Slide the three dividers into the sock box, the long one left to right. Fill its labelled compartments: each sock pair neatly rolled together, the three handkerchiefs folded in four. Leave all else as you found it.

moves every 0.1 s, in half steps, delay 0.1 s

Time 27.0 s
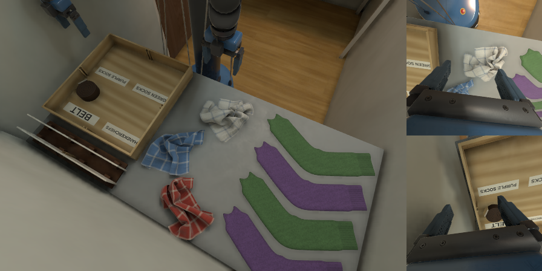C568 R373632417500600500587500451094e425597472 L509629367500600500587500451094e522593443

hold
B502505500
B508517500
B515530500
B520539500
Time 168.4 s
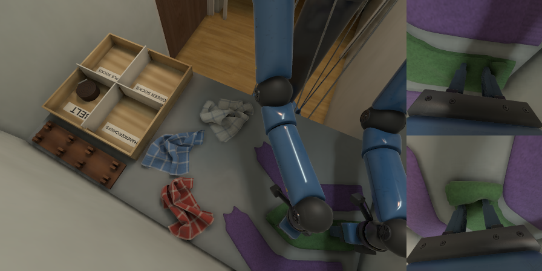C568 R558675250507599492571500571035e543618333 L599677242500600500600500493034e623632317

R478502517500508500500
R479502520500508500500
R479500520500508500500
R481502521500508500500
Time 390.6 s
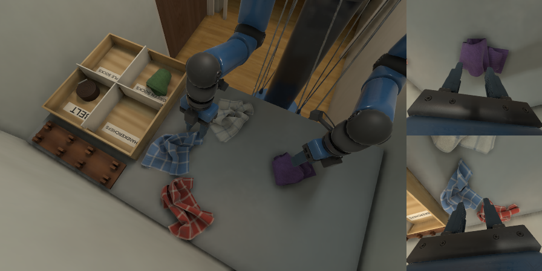C568 R488642314487597480582499443038e531619389 L567655292484599496597516519048e630619350

L471532495505506471500
L479530497505504471500
L485530498505504471500
L489530498506504473500
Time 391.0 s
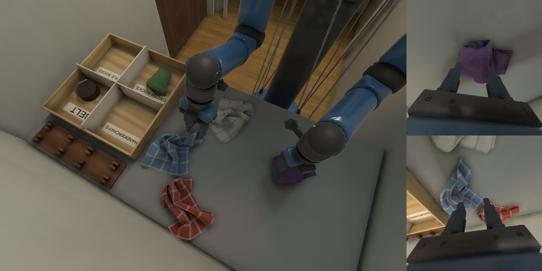C568 R488642314487597480582499443038e531619389 L562662291507600501598493516052e618617341

L494528499504502481500
L496530500502502489500
L498530499500500493500
L500530500501500494500
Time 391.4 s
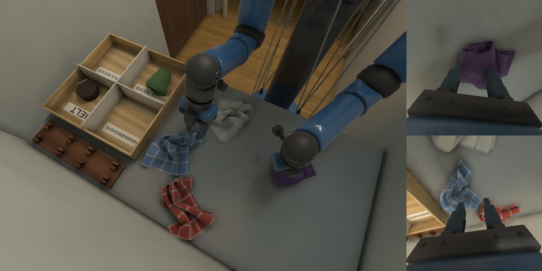C568 R488642314487597480582499443038e531619389 L561669291518598502597481514052e613615338

L500528500501500494500
L498526499501500494500
L500516500
hold
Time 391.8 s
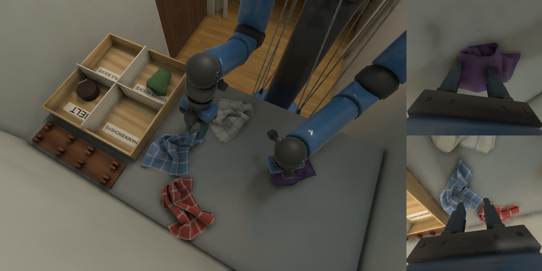C568 R488642314487597480582499443038e531619389 L561674291523597503596477514052e611614337

hold
hold
hold
L500502500
L502502501500500500492
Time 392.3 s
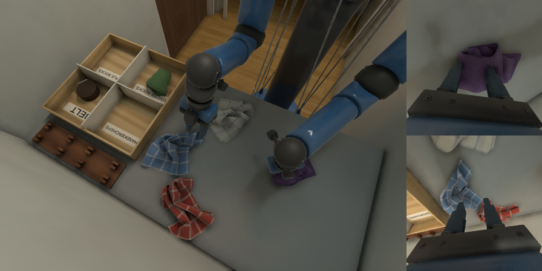C568 R488642314487597480582499443038e531619389 L561674291522597503596477514052e611614337

L503502502
L508500502500500500490
L511500502
L511500502
L509500501500500500490
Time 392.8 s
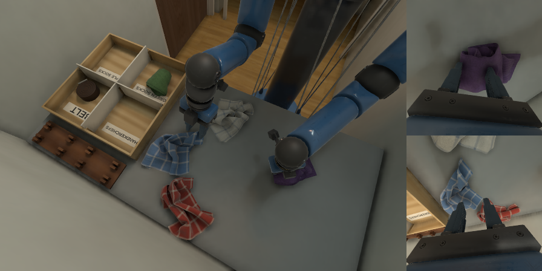C568 R488642314487597480582499443038e531619389 L562674291522597503596477514043e613615338

L509500501500500500490
L509500501500500500490
L511500502500500500490
L511500502500500500490
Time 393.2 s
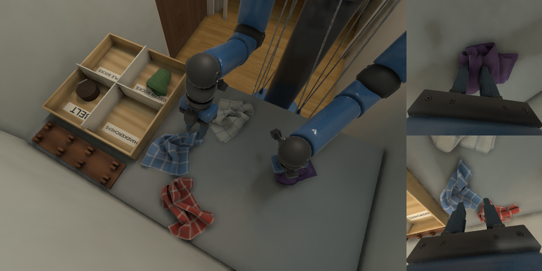C568 R488642314487597480582499443038e531619389 L564674292522597503596477514024e614615339

L511500502500500500490
L512500503500500500492
L511500502500500500492
L506502501501500498494
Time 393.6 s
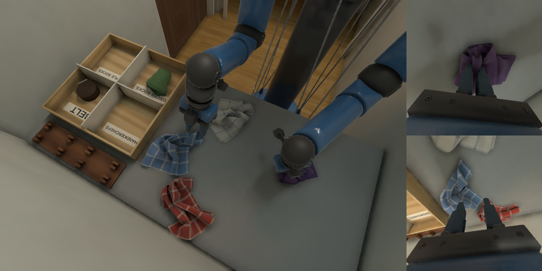C568 R488642314487597480582499443038e531619389 L566673292522597503596478514013e616616340

L504502500501500498494
L502502501500500500494
hold
hold
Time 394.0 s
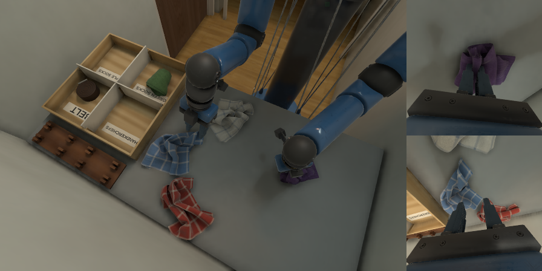C568 R488642314487597480582499443038e531619389 L567674292522597503596477514012e616616340

L490492497500500504500
L480482495499498509500
L475478495498498511500
L473480494498500511500
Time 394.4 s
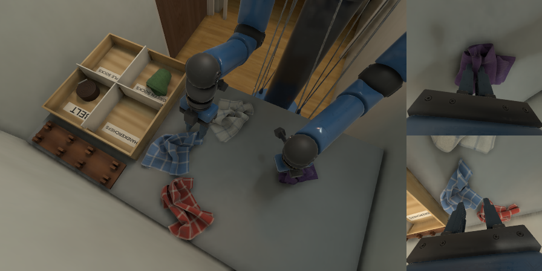C568 R488642314487597480582499443038e531619389 L564671291518598503597482515012e616616340

L472482496499500513500
L472482496498502515500
L472484496497502517500
L472484496497502517500
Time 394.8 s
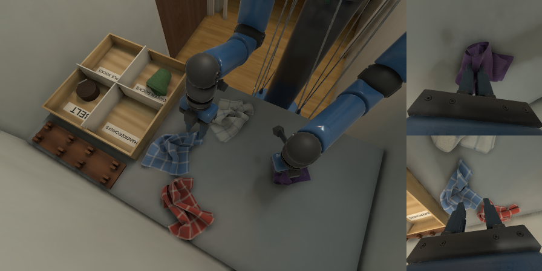C568 R488642314487597480582499443038e531619389 L558667290508600501599492514012e615616339

L474486497497502517500
L472488496499502518500
L474488497500502516500
L474490497498502515500
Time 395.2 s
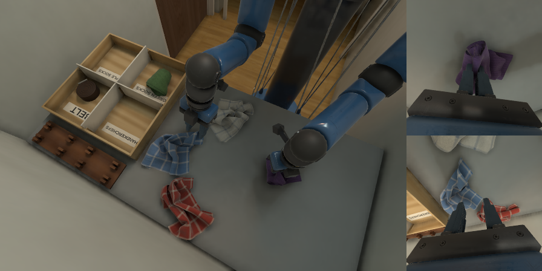C568 R488642314487597480582499443038e531619389 L552664289495600500599505512011e616616339

L485494498
hold
L500498500499500502500
L500500500
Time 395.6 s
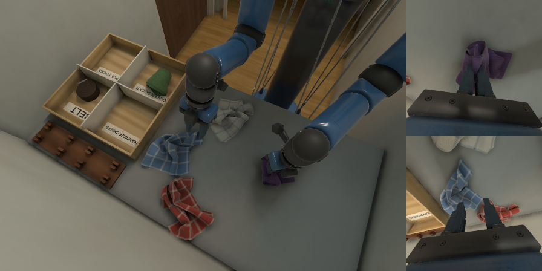C568 R488642314487597480582499443038e531619389 L549663289490600499599510512011e616616340

hold
hold
hold
L508498502498500511500
L515498502498500520500
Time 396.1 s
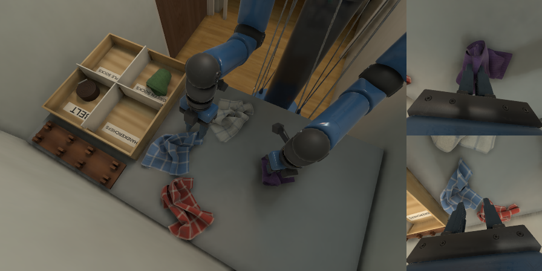C568 R488642314487597480582499443038e531619389 L549663289489599499599511512011e618616341

L520496502498500524500
L520496502497500526500
L520498502497500526500
L520498502498502524500
